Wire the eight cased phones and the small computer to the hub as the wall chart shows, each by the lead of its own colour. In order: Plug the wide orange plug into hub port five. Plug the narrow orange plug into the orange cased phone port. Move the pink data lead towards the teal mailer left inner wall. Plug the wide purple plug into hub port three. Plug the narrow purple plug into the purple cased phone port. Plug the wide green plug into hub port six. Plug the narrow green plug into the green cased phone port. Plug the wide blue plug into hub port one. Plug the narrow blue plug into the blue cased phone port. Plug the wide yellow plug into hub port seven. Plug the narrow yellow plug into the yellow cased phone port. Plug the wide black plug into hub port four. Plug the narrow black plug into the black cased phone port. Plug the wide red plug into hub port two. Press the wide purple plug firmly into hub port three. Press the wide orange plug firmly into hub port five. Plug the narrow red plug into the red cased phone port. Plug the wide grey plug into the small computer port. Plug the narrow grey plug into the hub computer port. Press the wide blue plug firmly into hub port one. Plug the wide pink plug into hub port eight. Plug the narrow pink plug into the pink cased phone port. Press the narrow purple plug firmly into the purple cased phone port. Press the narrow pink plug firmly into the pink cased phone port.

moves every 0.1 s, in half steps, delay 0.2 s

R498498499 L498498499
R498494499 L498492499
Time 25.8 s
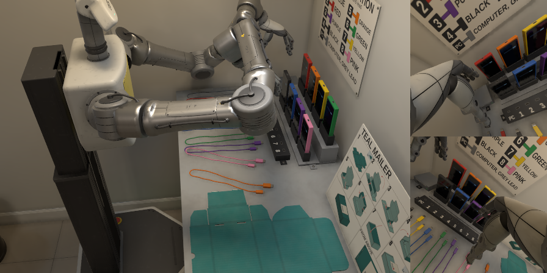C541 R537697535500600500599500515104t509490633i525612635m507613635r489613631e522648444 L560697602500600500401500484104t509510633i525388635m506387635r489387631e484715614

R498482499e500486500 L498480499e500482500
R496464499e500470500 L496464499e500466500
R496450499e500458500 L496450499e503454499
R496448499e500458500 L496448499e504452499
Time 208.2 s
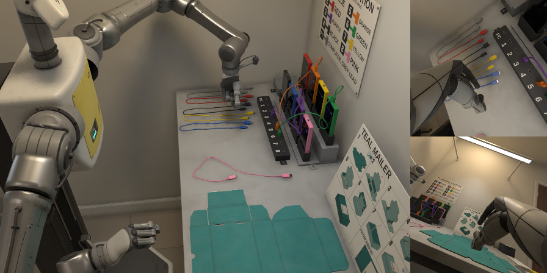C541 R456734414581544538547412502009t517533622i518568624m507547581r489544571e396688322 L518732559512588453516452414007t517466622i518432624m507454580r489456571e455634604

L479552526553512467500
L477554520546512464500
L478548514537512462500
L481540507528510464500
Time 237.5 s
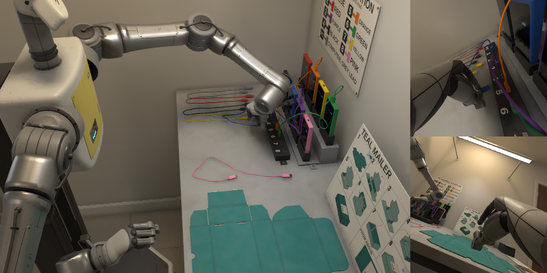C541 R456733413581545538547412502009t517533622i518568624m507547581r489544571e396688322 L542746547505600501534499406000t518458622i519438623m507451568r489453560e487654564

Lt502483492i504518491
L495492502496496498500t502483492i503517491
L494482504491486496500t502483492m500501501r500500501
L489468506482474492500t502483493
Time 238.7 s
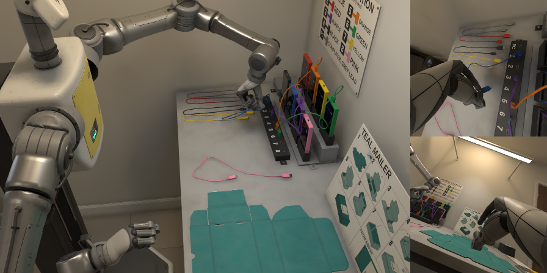C541 R456733414581544538547412502009t517533622i518568624m507547581r489544571e396688322 L538725550534590473576456451000t518458623i519439624m507451567r489454560e470646591

L501442521466448488500t505465477i509535472
L507444523466450488500t504468480i508533474
L511448523467450487500t504468480
L518450522468448487500t504468479
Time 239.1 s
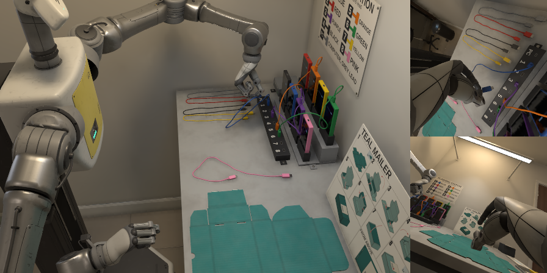C541 R456733414581544538547412502009t517533622i518568624m507547581r489544571e396688322 L539712554553579469582443494000t519454621i519440624m507451567r489454560e459644602

L525454523468448487500t504468478e463498527
L532458522467450487500t504468478i508534473e469500523
L536464521467450487500t504468478
L542472519467450487500t504468478
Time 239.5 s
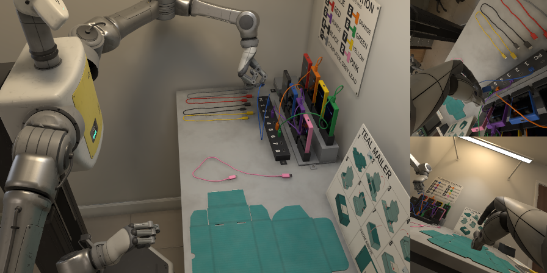C541 R456733414581545538547412502009t517533622i518568624m507547581r489544571e396688322 L544703559568568475573439532000t519453622i519440624m507451567r489454560e453644607

L546480519467450487500t504468479
L551488517464450488500t504468479
L553494514464450488500t504468479
L555504510463452489500t504468478
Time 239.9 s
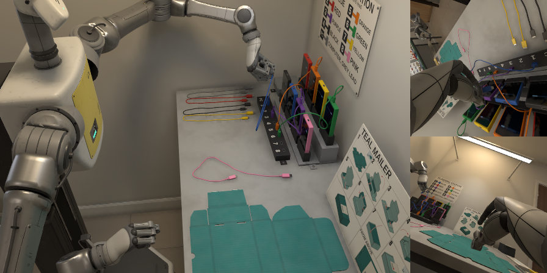C541 R456733414581545538547412502009t517533622i518568624m507547581r489544571e396688322 L556697564582556489545448573000t519453622i519440624m507451567r489454560e447648610

L557512507463452489500t504468478
L553520505465454490500t504468478
L545526503468458492500t504468478
L535526501474466494500t504468478
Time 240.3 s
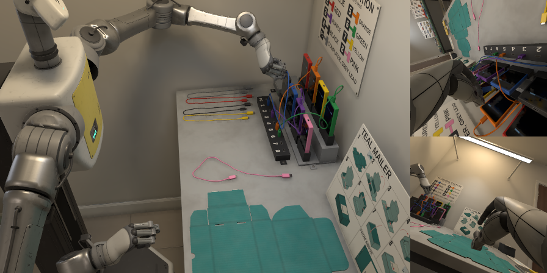C541 R456733414581545538547412502009t517533622i518568624m507547581r489544571e396688322 L567699567586550503517466593000t519453622i519439624m507451567r489454560e448654609

L525522498480476495500t504468478
L512518497488486497500t504468478
L504516497495494497500t504468478
L498512499t504468478
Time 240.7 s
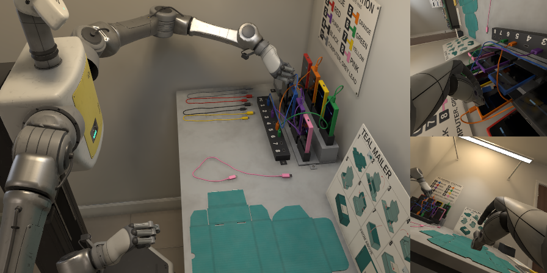C541 R456733414581545538547412502009t517533622i518568624m507547581r489544571e396688322 L574704568586550513494484599000t519453622i519439624m507451567r489454560e450663607

Lt504468478
Lt504468478
Lt504468478
Lt504468478
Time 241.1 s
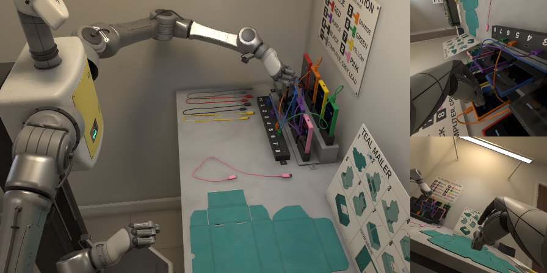C541 R456733414581545538547412502009t517533622i518568624m507547581r489544571e396688322 L575706567586549514493485599000t519453622i519439624m507451567r489454560e449665606

Lt504468478
Lt504468478
L499496497t504468478
Lt504468478
Lt504468478
Lt504468478
Lt504468478
L498498499498500499500t504468478
L497500501489504495500t504468478
L498500504481510493500t504468478
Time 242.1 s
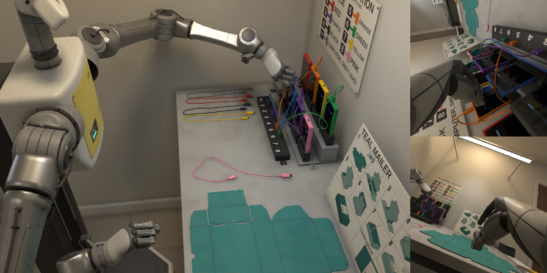C541 R456733414581545538547412502009t517533622i518568624m507547581r489544571e396688322 L575706567586549514493485599000t519453622i519439624m507451567r489454560e450665606

L497504505476512491500t504468478
L499502506475514488500t504468478
L498504504475514488500t504468478
L499502502476512489500t504468478
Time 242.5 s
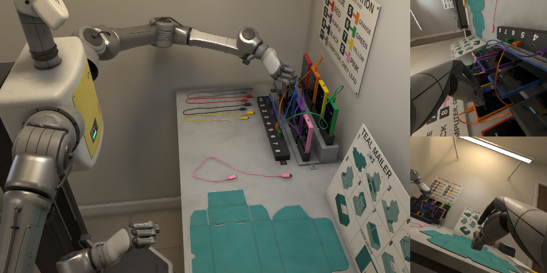C541 R456733414581545538547412502009t517533622i518568624m507547581r489544571e396688322 L575706567589546501500499600000t519453622i519439624m507451567r489454560e448677603

L499506502486506493500t504468478
L497508501t504468478
L498506499t504468479
Lt504468479
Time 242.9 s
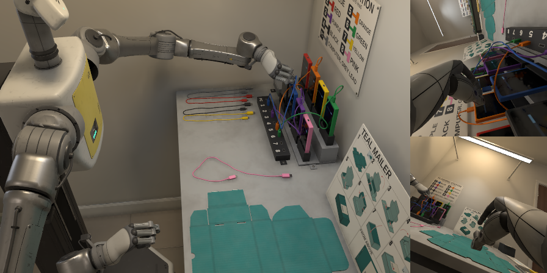C541 R456733414581545538547412502009t517533622i518568624m507547581r489544571e396688322 L575707568591540488507513599000t519453622i519439624m507451567r489454560e448684600

L498504499t504468478
Lt504468478
L498504499500500500500t504468478
L498508499t504468479
L497512501499500497500t504468479
